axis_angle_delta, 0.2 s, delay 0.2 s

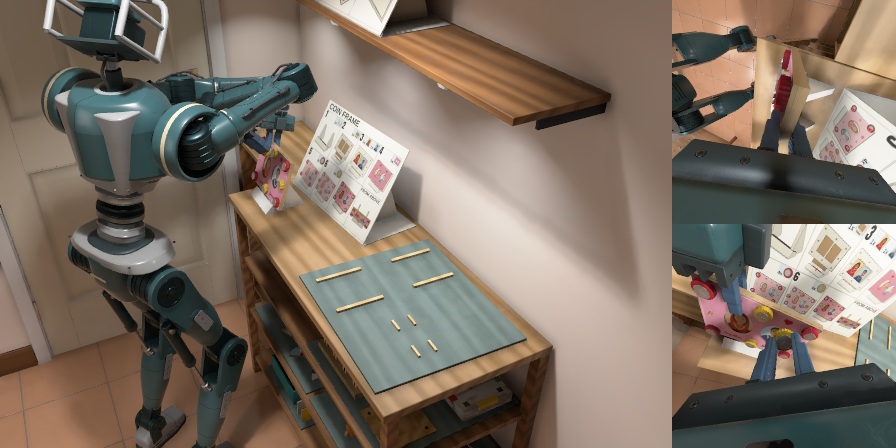R 415 -88 1011, 55 -37 -75, 2 -89 45, 21. L 502 -41 949, -38 -4 -93, 83 -45 -32, 12. Base. Camera -842 -1269 1879, 67 49 -55, 58 -81 -1

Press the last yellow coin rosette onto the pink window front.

right position: 2.7 8.8 -4.4; rotation: -0.22 -0.97 -0.12 17.5; gripper: 0.0
left position: 0.0 0.0 -0.8; rotation: 0.44 0.13 0.89 0.1; gripper: 0.0
base: 0.0 0.0 0.0
